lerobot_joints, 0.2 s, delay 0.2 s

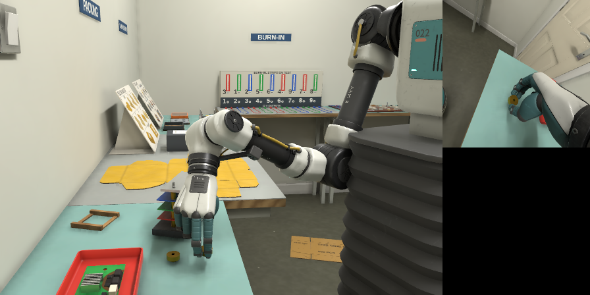R joints 19 -3 100 27 -94 -48, 489 -125 838, 0 0 -100, 55 83 0, 19, tips 15 30 124, 24 65 125, 6 64 125, -10 40 61, -21 39 55. Torso joints 364. Base. Camera 757 500 1190, -42 -88 -22, -90 43 0
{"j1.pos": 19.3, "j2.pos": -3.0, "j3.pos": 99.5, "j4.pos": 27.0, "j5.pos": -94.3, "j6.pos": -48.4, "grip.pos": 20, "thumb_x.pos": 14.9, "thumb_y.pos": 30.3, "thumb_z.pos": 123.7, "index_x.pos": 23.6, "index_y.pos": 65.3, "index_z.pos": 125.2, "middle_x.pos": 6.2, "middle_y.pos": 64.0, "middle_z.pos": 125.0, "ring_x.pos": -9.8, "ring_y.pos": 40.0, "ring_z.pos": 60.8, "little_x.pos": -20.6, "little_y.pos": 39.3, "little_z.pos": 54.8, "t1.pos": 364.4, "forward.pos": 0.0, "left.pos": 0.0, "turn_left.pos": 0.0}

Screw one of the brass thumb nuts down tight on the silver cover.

{"j1.pos": 27.6, "j2.pos": 3.9, "j3.pos": 105.5, "j4.pos": 39.5, "j5.pos": -109.3, "j6.pos": -45.5, "grip.pos": 5, "thumb_x.pos": 15.3, "thumb_y.pos": 38.8, "thumb_z.pos": 121.5, "index_x.pos": 22.6, "index_y.pos": 60.6, "index_z.pos": 124.0, "middle_x.pos": 6.2, "middle_y.pos": 59.6, "middle_z.pos": 123.5, "ring_x.pos": -9.8, "ring_y.pos": 41.0, "ring_z.pos": 57.8, "little_x.pos": -21.0, "little_y.pos": 40.4, "little_z.pos": 51.7, "t1.pos": 364.4, "forward.pos": 0.1, "left.pos": 0.1, "turn_left.pos": 0.0}
